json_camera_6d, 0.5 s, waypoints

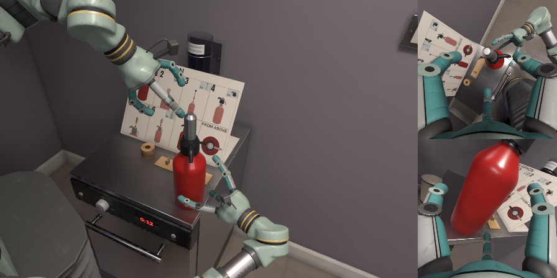R -12 129 852, -69 -48 54, 72 -41 57, 142, tips 0 -82 146, 71 41 147, -71 40 146. L -91 -87 695, 49 53 69, 48 50 -72, 100, tips 0 58 146, 51 -29 146, -50 -28 146. Base. Camera 725, 6 -78 -62
{"right": {"position": [-0.012, 0.129, 0.852], "rotation": [0.055, -0.778, -0.626, 0.718, -0.405, 0.566], "gripper": 0.142, "thumb": [0.000, -0.082, 0.146], "index": [0.071, 0.041, 0.147], "middle": [-0.071, 0.040, 0.146]}, "left": {"position": [-0.091, -0.087, 0.695], "rotation": [0.728, -0.685, 0.013, 0.481, 0.497, -0.722], "gripper": 0.100, "thumb": [0.000, 0.058, 0.146], "index": [0.051, -0.029, 0.146], "middle": [-0.050, -0.028, 0.146]}, "base": [0.000, 0.000, 0.000]}

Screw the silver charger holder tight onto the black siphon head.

{"right": {"position": [0.020, 0.139, 0.816], "rotation": [0.054, -0.778, -0.626, 0.718, -0.405, 0.566], "gripper": 0.142, "thumb": [0.000, -0.083, 0.146], "index": [0.072, 0.042, 0.146], "middle": [-0.071, 0.040, 0.146]}, "left": {"position": [-0.150, -0.073, 0.682], "rotation": [0.307, -0.917, 0.255, 0.652, 0.007, -0.758], "gripper": 0.100, "thumb": [0.000, 0.058, 0.146], "index": [0.051, -0.030, 0.146], "middle": [-0.050, -0.029, 0.146]}, "base": [0.000, 0.000, 0.000]}
